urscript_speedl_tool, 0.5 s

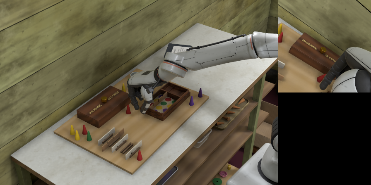R -17 1108 1413, -4 100 4, -74 -6 67, 0, tips 21 51 177, 23 82 178, 9 62 105, -14 57 93, -31 57 83. Camera 1182, -1 59 81, 100 2 0

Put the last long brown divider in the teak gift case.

speedl(in_tool([0.221, -0.014, 0.017, -0.02, -0.02, -0.01]), a=5)
rq_move(255)
set_thumb([0.000, 0.000, 0.000])
set_index([0.000, 0.000, 0.000])
set_middle([0.000, 0.000, 0.000])
set_ring([0.000, 0.000, 0.000])
set_little([0.000, -0.002, 0.002])
